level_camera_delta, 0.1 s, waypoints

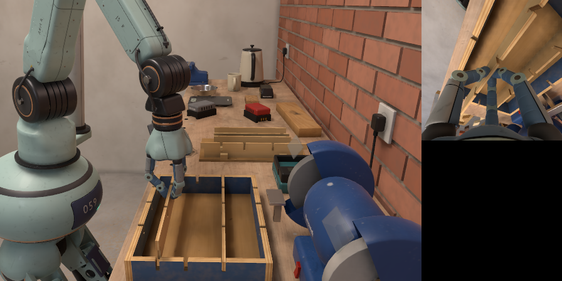R -84 381 690, 1 100 2, 100 -1 -1, 0, tips 0 -12 146, 4 4 145, -6 4 145. Base. Camera 480, 0 36 93, 100 0 0

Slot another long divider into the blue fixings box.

R500505501500500500536t500529480i469480467m532481469
